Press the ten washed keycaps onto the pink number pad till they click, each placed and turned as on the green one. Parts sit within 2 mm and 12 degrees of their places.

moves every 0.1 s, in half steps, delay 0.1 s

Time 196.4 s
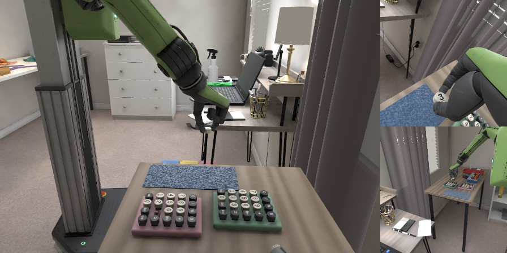C522 R513567417494599513592500540007t515532624i516562625m506545563r490542557e445468409

hold
R493512484500510500500
R482526468502524502500
R473538453503536503500
R468542442503544503500t502507498i500493498
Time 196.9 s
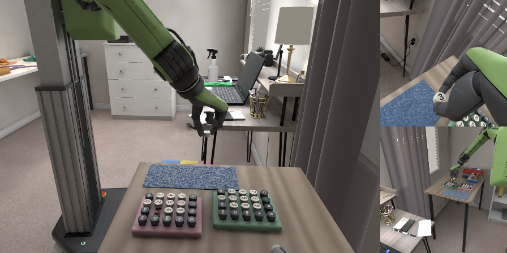C522 R510571412495599515596501529007t515532624i516562625m506545563r490542557e441472407

R461548434503550505500
R456550431501554504500
R452550428500558502500
R448548429500562502500
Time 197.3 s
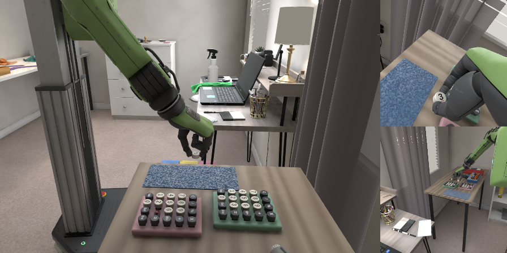C522 R502581398499598518600503491007t517532624i515562625m506545563r490542557e431480405

R443544430498562502500
R443538434496560501500
R445532441496556499500t500508498i501492498r500501499
R450526448494552499500t500509498i502491497
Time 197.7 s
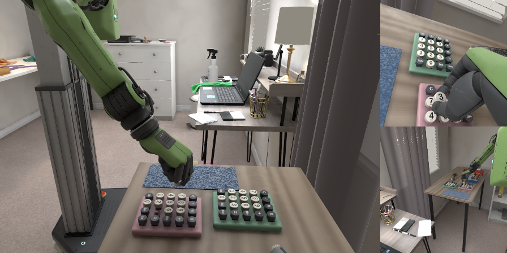C522 R491589385505599516588503453007t517532624i515562625m506545563r490542557e424485404

R456520458494544499500t500510498i502490497m500500499
R466514468494534499500
R481506484496518499500t500511497i501490497
hold
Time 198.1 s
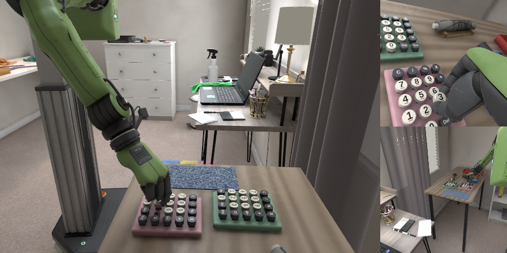C522 R482594374511599510567500425007t517532624i516562625m506545563r490543556e419488404

R500498500
R500498500500500502500
hold
hold
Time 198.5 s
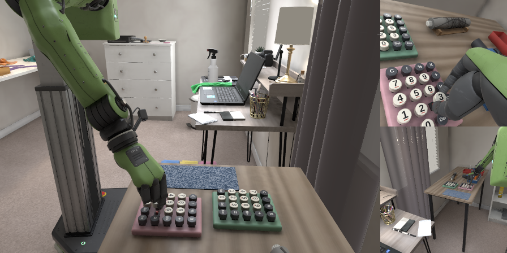C522 R481594374511599509566500425006t517532624i515562625m506545562r490543556e420488404

R502502502500488500500
R500504502500478500500
R500504500500484498500
hold
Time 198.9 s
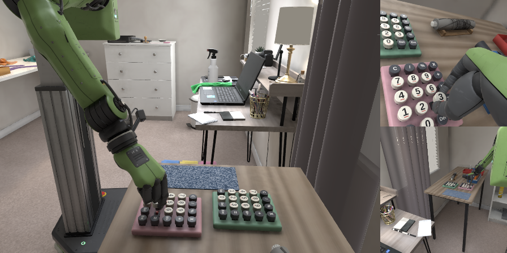C522 R481595374510599510573500431006t517532624i515562625m506545562r490543556e417490405

Rt499511497i502489497
R500498500
hold
hold
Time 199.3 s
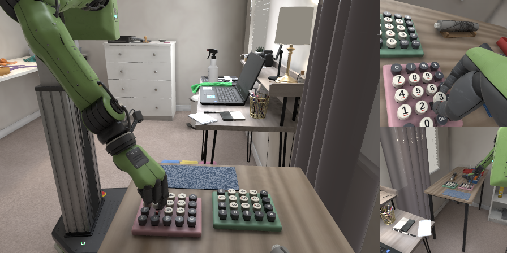C522 R481595374510599511573500432006t516532624i516562625m506545562r490543556e417490405

R500500500
R500508500e502508500
R500522500e502520500
R502530500e502528498
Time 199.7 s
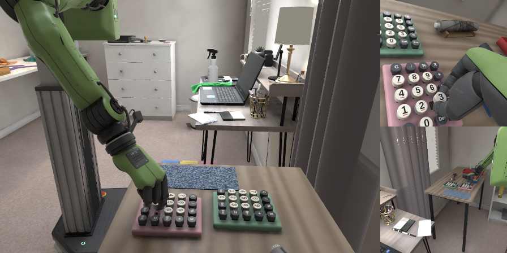C522 R481596374510599510573500432006t516532624i516562625m506545562r490543556e417493405

R502524500e502522500
hold
hold
hold
